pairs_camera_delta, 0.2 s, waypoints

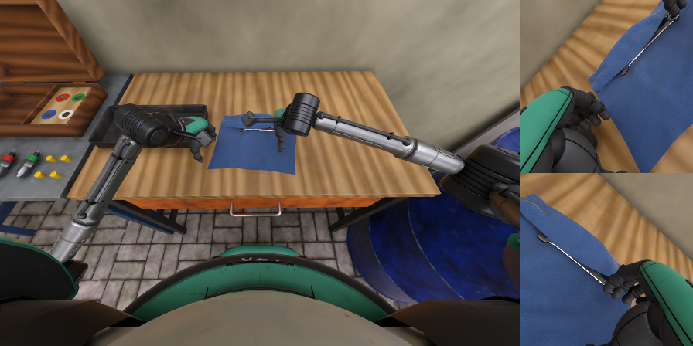R 61 -111 548, 0 46 89, -3 -89 46, 67, tips 15 6 124, 21 88 125, 4 88 125, -13 88 122, -28 90 109. L -161 -75 519, 1 47 88, -26 85 -45, 66, tips 15 -7 124, 21 -87 125, 4 -88 125, -13 -88 122, -27 -90 109. Base. Head 0 54. Camera 1284, 0 -48 -88

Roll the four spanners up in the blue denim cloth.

R: position x=+10 y=+23 z=-10 rotation rx=-0.1 ry=+0.0 rz=-0.3 grip=+1 thumb thumb_x=+0 thumb_y=+0 thumb_z=+0 index index_x=+0 index_y=+0 index_z=+1 middle middle_x=+0 middle_y=+0 middle_z=+0 ring ring_x=+0 ring_y=+0 ring_z=+0 little little_x=+0 little_y=+0 little_z=+0 | L: position x=+10 y=+5 z=+5 rotation rx=+0.5 ry=-0.7 rz=-1.3 grip=+1 thumb thumb_x=+0 thumb_y=+1 thumb_z=+0 index index_x=+0 index_y=+0 index_z=+0 middle middle_x=+0 middle_y=+0 middle_z=+0 ring ring_x=+0 ring_y=+0 ring_z=+0 little little_x=+0 little_y=+0 little_z=+0 | base forward=+0 left=+0 turn_left=+0.0
